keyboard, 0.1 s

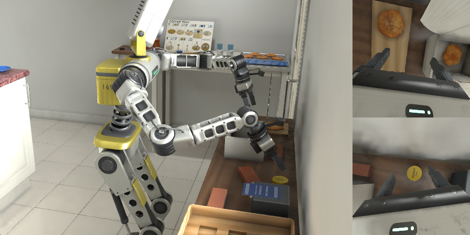R 367 639 1311, 59 81 7, 11 0 -99, 86. L 351 599 1787, 33 93 -12, -33 0 -94, 107. Base. Camera 732, 1 35 94, 100 -2 0

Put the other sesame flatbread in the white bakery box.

L> d12 f3 w18 e1
